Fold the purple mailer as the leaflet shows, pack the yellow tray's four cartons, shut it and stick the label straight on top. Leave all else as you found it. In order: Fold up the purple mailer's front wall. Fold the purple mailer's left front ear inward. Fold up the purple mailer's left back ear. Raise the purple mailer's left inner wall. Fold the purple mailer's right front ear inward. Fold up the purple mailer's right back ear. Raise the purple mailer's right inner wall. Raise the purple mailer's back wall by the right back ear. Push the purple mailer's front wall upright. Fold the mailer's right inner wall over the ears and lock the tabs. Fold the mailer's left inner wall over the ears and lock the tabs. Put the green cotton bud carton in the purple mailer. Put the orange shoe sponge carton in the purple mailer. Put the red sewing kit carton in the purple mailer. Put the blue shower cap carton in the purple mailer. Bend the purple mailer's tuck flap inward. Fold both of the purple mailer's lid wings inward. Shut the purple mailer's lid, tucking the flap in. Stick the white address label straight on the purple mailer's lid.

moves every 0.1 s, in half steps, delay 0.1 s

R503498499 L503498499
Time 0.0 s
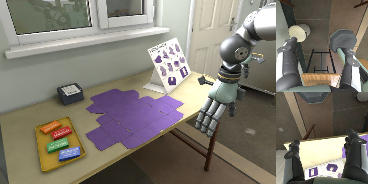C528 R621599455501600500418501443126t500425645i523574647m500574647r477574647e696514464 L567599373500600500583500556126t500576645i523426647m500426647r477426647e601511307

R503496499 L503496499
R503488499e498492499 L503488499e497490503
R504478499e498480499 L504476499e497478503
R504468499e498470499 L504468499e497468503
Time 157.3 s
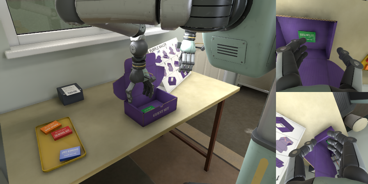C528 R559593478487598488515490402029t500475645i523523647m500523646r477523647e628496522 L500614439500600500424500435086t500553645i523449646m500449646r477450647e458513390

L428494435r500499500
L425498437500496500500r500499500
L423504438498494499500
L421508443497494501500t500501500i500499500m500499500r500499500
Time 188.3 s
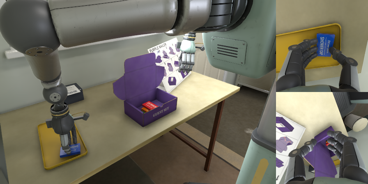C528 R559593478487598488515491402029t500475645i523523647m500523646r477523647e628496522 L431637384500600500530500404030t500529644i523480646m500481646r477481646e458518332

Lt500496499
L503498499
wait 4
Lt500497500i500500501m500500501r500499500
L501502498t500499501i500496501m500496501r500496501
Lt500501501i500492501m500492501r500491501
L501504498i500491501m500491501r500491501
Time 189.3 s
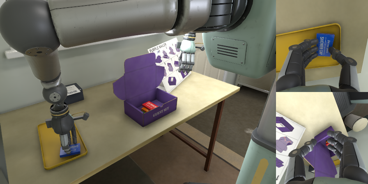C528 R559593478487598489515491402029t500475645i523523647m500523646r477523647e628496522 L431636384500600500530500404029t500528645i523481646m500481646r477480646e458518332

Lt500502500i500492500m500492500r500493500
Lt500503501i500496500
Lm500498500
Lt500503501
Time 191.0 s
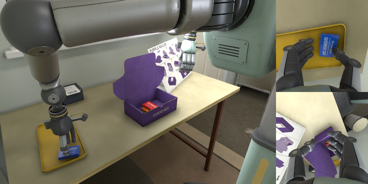C528 R559593478487598488515491402029t500475645i523523647m500523646r477523647e628496522 L430637383499600501530501405051t500537643i523469647m500469647r477469647e458519332

Lt500501502i500505500m500505500r500505500
Li500505500m500505500r500505500
Lt500501502i500501500m500501500r500501500
Lt500496501i500501500m500501500r500501500
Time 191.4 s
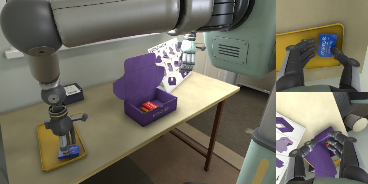C528 R559593478487598488515491402029t500475645i523523647m500523646r477523647e628496522 L430637383500600501530501405042t500534643i523475647m500475647r477474647e458519332

Lt500494500i500501499m500501499r500501499
hold
Lt500496501
hold
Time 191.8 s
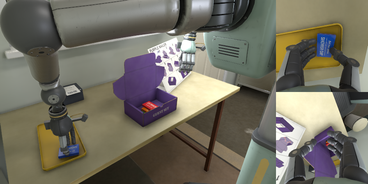C528 R559593478487598488515491402029t500475645i523523647m500523646r477523647e628496522 L430637383500600501530501405036t500530642i523476646m500476646r477476646e458519332

hold
hold
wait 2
L503516499t500498502i500501500m500501500r500501500
L503512499504500501500t500490499i500506499m500506499r500506499
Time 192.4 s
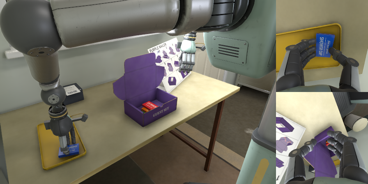C528 R559593478487598488515491402029t500475645i523523647m500523646r477523647e628496522 L430637383499600501530501405035t500528642i523476646m500476646r477475646e458519332

L503506499502500501500
L503498499t500492499i500504499m500504499r500504499
L504490499500500500500t500495501i500501500m500501500r500501500
L504486499498500499500t500501502i500496501m500496501r500497501
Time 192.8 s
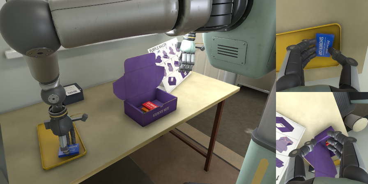C528 R559593478487598488515491402029t500475645i523523647m500523646r477523647e628496522 L430637383499600501530501404031t500526642i523478645m500478645r477478645e459519331

L504488501t500509502i500490501m500490501r500490501
L504490499t500505502i500496501m500496501r500495501
L503494497t500506501i500495501m500495501r500495501
Lt500502500i500498500m500498500r500498500
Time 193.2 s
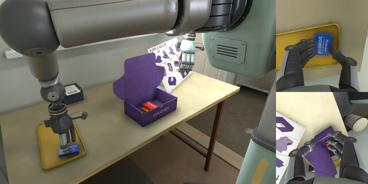C528 R559593478487598489515491402029t500475645i523523647m500523646r477523647e628496522 L431635383500600500530500404040t500529645i523472646m500472646r477472646e459518330

L503498497t500505500i500495500m500495500r500495500
Lt500508500i500493500m500493500r500493500
L503498497t500507500
Li500496500m500496500r500496500
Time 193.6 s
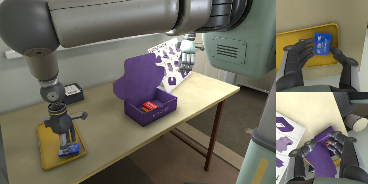C528 R559593478487598488515491402029t500475645i523523647m500523646r477523647e628496522 L431635382500600500530500404049t500534645i523467647m500467647r477467647e459518330

hold
hold
hold
L502502501
L500504500
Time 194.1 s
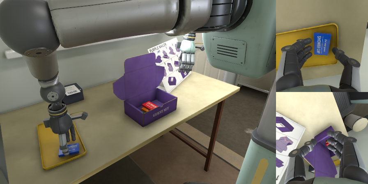C528 R559593478487598488515491402029t500475645i523523647m500523646r477523647e628496522 L431635382500600500530500405057t500538645i523464647m500464647r477463647e459518330

L500508500
L499512502502500501500
L502516501504500501500
L503516499504500501500
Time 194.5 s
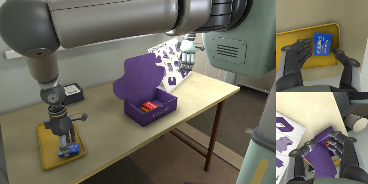C528 R559593478487598488515491402029t500475645i523523647m500523646r477523647e628496522 L430637382500600501530501405057t500538645i523464647m500464647r477463647e459519331

L503510499504500501500
L502508501
hold
Lt500496501i500504500m500504500r500504500
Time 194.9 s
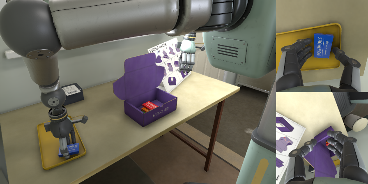C528 R559593478487598489515491402029t500475645i523523647m500523646r477523647e628496522 L430639382499600503530503405058t500539644i523464647m500464647r477463647e459519331

Lt500493501i500507500m500507500r500507500
Lt500489501i500510500m500510500r500510500
Lt500488500i500510500m500511500r500510500
Lt500489500i500505500m500505500r500505500
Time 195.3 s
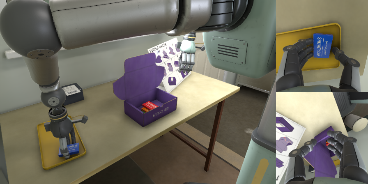C528 R559593478487598488515491402029t500475645i523523647m500523646r477523647e628496522 L430639382499600502530502405050t500537645i523469647m500469647r477469647e459519331

Lt500499500i500501500m500501500r500501500
Lt500495499i500501499m500501499r500501499
Lt500493499i500503499m500503499r500503499
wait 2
L502490501502502501500
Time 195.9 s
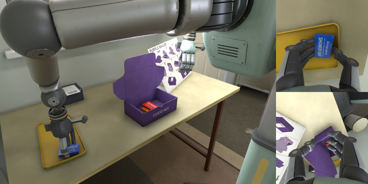C528 R559593478487598488515491402029t500475645i523523647m500523646r477523647e628496522 L430639382499600502530502405044t500534645i523473647m500472647r477472647e459519331

L506472502500502500500
L519452511498506499500t500493499
L540440525498514499500
L562450540497522501500
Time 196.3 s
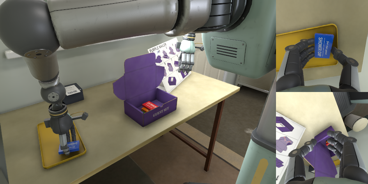C528 R558593478487598488515491402029t500475645i523523647m500523646r477523647e628496522 L432634384500600501527501404043t500533645i523473647m500473647r477472647e459518329

L578464550497528501500e491486520
L584472556500532500500
L583474554500532500500
L585476554500532500500
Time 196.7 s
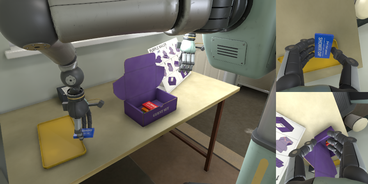C528 R559593478487598488515491402029t500475645i523523647m500523646r477523647e629496522 L447625394499600500507500400043t500533645i523473647m500473647r477472647e458515332

L586474555500532500500
L585474554498532499500e482488566
L585474559498532499500
L582476560500532500500
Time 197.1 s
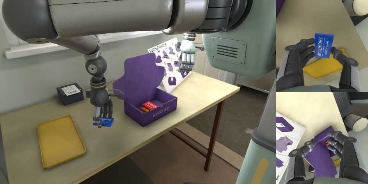C528 R559593478487598489515491402029t500475645i523523647m500523646r477523647e628496522 L465620407499600500483500401043t500533645i523473647m500473647r477472647e455514343

L582476560501532498500
L579478563501530498500
L577482564500530500500e501490607
L577486569500532500500e510486612
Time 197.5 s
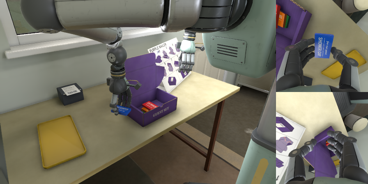C528 R559593478487598488515491402029t500475645i523523647m500523646r477523647e628496522 L483615421500600500460500408043t500533645i523473647m500473647r477472647e453513362

L574492572500532500500
L571498575500532500500
L570504577500532500500
L566510575500530500500
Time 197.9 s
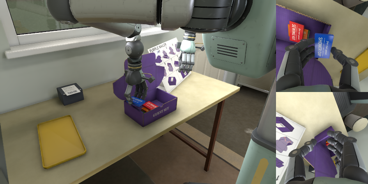C528 R559593478487598488515491402029t500475645i523523647m500523646r477523647e628496522 L499613437500600500439500421043t500533645i523473647m500473647r477472647e456512386

L562520569500528500500e544512595
L552538557501520498500
L539556540503510499500
L521556518502504501500
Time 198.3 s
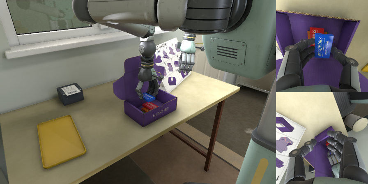C528 R559593478487598488515491402029t500475645i523523647m500523646r477523647e629497522 L512618452500600499424500435043t500533645i523473647m500473647r477472647e465515407

L507546505
L500528500
L501512496
hold
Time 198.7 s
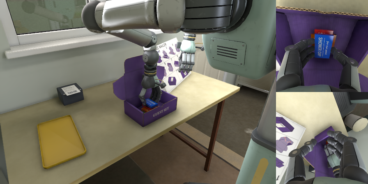C528 R559593478487598488515491402029t500475645i523523647m500523646r477523647e629497522 L515629455500600500423499436043t500533645i523473647m500473647r477472647e469522411

L501500498
hold
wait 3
L499498497
L498498495
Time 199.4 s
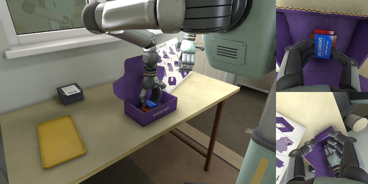C528 R559593478487598488515490402029t500475645i523523647m500523646r477523647e629497522 L515629455500600500423500436043t500533645i523473647m500473647r477472647e469523411

hold
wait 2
Lt500497500i500502500m500502500r500502500
Lt500499500i500501500m500501500r500501500
Lt500501500i500499500m500499500r500499500
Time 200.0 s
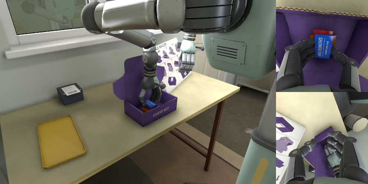C528 R559593478487598488515490402029t500475645i523523647m500523646r477523647e629497522 L515629455500600500423500436043t500533645i523472647m500472647r477472647e468523410

hold
Lt500501500i500498500m500498500r500498500
Lt500501500
Lt500505500i500495500m500495500r500495500
Li500494500m500494500r500494500
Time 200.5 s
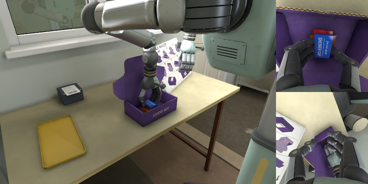C528 R559593478487598488515490402029t500475645i523523647m500523646r477523647e629497522 L515629455500600500423500436047t500535645i523470647m500470647r477470647e468523410

Lt500503500
Lt500501500
L501490498t500499500i500498500
L499472496m500499500
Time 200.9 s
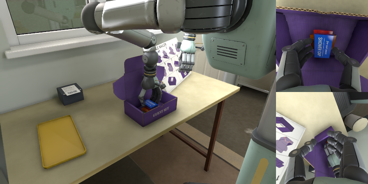C528 R559593478487598488515490402029t500475645i523523647m500523646r477523647e629497522 L515629455500600500423500436056t500539645i523465647m500465647r477465647e468523410

L496450488i500501500m500501500r500501500
L492432476t500495499i500503499m500503499r500503499e484456479
L490436469t500498500i500502500m500502500r500502500e482456474
L492460469t500496500i500503500m500503500r500503500e486464476
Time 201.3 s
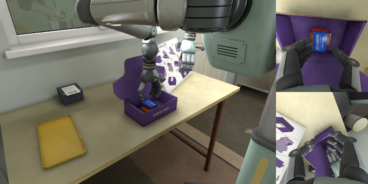C528 R559593478487598488515490402029t500475645i523523647m500523646r477523647e629496522 L513617452500600500423500436052t500536645i523466646m500466646r477466646e466516407

L494482475t500495500i500505500m500505500r500505500e489478483
L494492481t500495500e495488490
L496498482t500495500i500505500m500505500r500505500
L500500483t500495500i500505500m500504500r500504500
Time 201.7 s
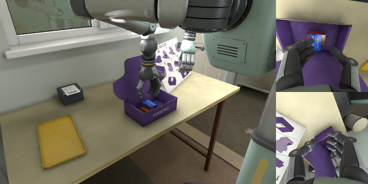C528 R559593478487598488515490402029t500475645i523523647m500523646r477523647e628496522 L512614447500600500423500436044t500532645i523470646m500471646r477471646e463511403

L499502485t500494499i500502500
L498500489t500485496i500507499m500507499r500507499
Lt500499500i500500501m500501500r500501500
L501498496t500502501i500500501
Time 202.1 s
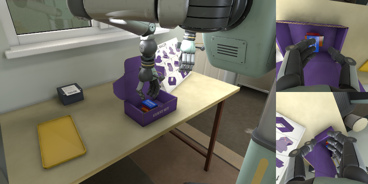C528 R559593478487598488515490402029t500475645i523523647m500523646r477523647e628496522 L512614444500600500423500436029t500523643i523476646m500476646r477476646e462511401

hold
hold
Li500500499 B499500500
B491502498
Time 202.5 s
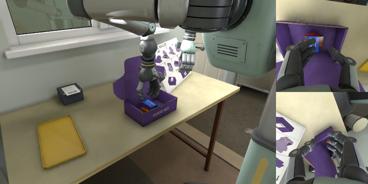C528 R559593478487598488515490402029t500475645i523523647m500523646r477523647e628496522 L512614444500600500423500436034t500527645i523474647m500475646r477475646e462511401

B476504495
B461506493
B452508492
B453508492
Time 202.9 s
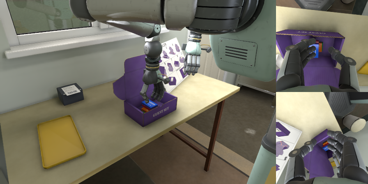C528 R566593469487598488514490401029t500475645i523523647m500523646r477523647e635496513 L519614435500600499422500437034t500527645i523475646m500475646r477475646e467511394

B462506493
B476504496
hold
hold
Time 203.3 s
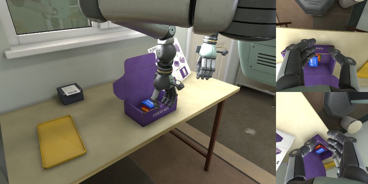C528 R576592454486598489512491401029t500475645i523523647m500523646r477523647e646496497 L528613422499600500421500439034t500527645i523475646m500475646r477475646e476511382

hold
hold
hold
hold
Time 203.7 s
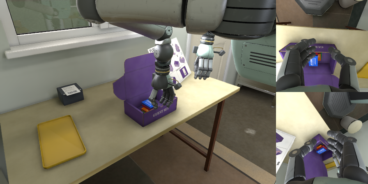C528 R574593457487598489512490401029t500475645i523523647m500523646r477523647e645496498 L526614424500600500421500439034t500527645i523475646m500475646r477475646e475511382

hold
hold
hold
hold
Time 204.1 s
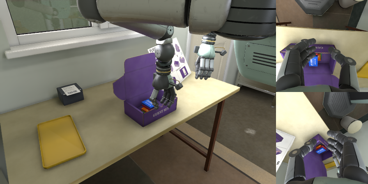C528 R575593456486598489512491401029t500475645i523523647m500523646r477523647e646496498 L527614424500600500421500439034t500527645i523475646m500475646r477475646e476511382

R489490502502496501500 L496496499504500495500
R472480507504492499500 L487496502510500489500
R450470514507488498500 L475496506517500483500
R432460522509484499500 L465494509522500476500
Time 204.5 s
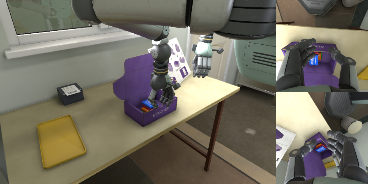C528 R571590458487599490516492402029t500475645i523523647m500523646r477523647e643495497 L525614424505600505421507439034t500527645i523475646m500475646r477475646e473511377

R422454527511482500500 L462492512525500473500
R419452528511480498500 L461492513525500471500
R422452527511480498500e429460474 L463492514527500472500
R424454528513482500500e434458470 L465492513527500472500
